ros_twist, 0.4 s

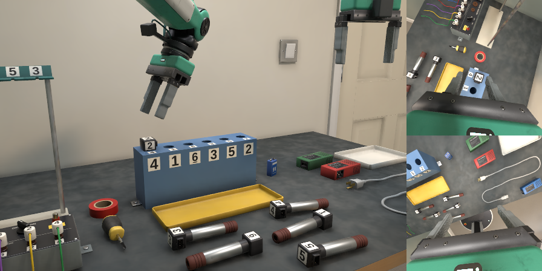R 578 -71 327, 0 0 -100, 0 -100 0, 110. L 688 369 222, -14 43 -89, 93 38 3, 56. Camera -44 450 344, 94 -25 -24, -26 -97 -1

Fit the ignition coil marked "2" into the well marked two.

right_twist: {linear: {x: 0.000, y: -0.001, z: 0.000}, angular: {x: 0.00, y: 0.00, z: 0.00}}
right_gripper: {position: 0.110}
left_twist: {linear: {x: 0.056, y: -0.016, z: -0.070}, angular: {x: 0.11, y: 0.13, z: -0.38}}
left_gripper: {position: 0.056}
